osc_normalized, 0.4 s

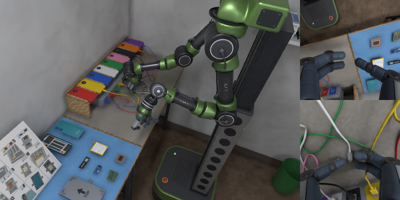R 544 -83 17, 5 -6 -100, 40 91 -4, 15, tips 0 -17 129, 12 15 131, -12 15 131. L 328 332 162, 8 1 -100, 34 94 3, 18, tips 0 18 129, 12 -17 131, -12 -17 131. Base. Camera 76 1048 1063, 22 -70 -68, -92 -37 9

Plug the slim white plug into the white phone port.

[0.003, 0.002, -0.067, -0.001, 0.002, -0.014, 0.76, 0.000, 0.000, 0.000, 0.000, 0.000, 0.000, 0.000, 0.000, 0.000, 0.000, 0.000, 0.000, 0.000, 0.000, 0.000, 0.71, 0.000, 0.000, 0.000, 0.000, 0.000, 0.000, 0.000, 0.000, 0.000, 0.000, 0.000, 0.000]
